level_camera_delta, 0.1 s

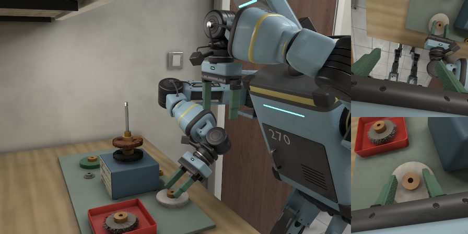R -6 455 870, -70 64 -33, -43 -1 90, 51. L 113 182 780, 0 100 0, -44 0 90, 110. Base. Camera 507, 0 25 97, 100 -1 0

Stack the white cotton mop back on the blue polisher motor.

R500505500500500500500 L500500500
